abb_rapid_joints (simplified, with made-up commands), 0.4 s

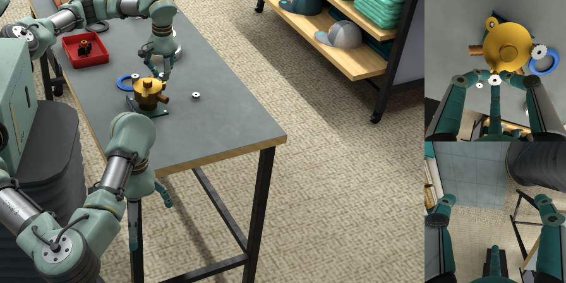R joints 91 52 -71 126 -127 134 116, 386 -235 190, 0 0 -100, 0 100 0, 142, tips 0 -82 147, 71 41 147, -71 41 147. L joints 58 70 -44 107 -148 137 151, 421 437 120, 1 0 -100, -99 17 -1, 20, tips 0 17 146, 16 -9 146, -16 -9 146. Torso joints 329. Base. Camera 478 -1132 1162, 6 76 -64, 100 -3 5
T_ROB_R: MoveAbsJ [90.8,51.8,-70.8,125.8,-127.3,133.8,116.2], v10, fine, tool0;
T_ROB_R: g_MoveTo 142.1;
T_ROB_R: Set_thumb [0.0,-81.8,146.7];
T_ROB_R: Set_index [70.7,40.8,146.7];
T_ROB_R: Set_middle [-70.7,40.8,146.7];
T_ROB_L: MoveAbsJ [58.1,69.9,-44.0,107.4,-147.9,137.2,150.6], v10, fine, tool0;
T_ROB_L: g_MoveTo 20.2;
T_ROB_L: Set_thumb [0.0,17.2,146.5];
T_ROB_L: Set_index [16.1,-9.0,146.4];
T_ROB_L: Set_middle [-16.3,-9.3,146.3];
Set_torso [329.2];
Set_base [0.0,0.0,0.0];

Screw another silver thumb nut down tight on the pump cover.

T_ROB_L: MoveAbsJ [56.2,69.9,-43.3,107.6,-147.7,135.7,151.5], v20, fine, tool0;
T_ROB_L: g_MoveTo 5.2;
T_ROB_L: Set_thumb [0.0,10.0,143.3];
T_ROB_L: Set_index [8.5,-3.7,142.9];
T_ROB_L: Set_middle [-7.2,-3.9,142.1];
